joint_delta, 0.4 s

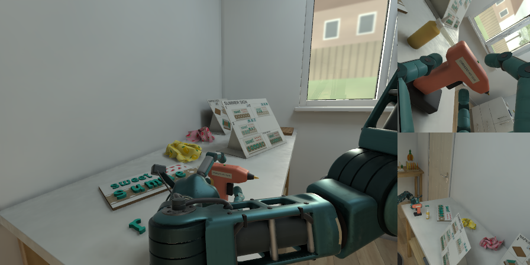R joints -59 22 70 -73 -98 158, 418 152 102, 25 -97 0, -86 -22 46, 69, tips 0 -43 151, 37 21 151, -37 22 151. Torso joints 630. Base. Camera 153 463 287, 72 -67 -19, -68 -73 -3

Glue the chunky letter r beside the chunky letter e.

R469551429505476530501t500500500i500500500m500500500 B500500500
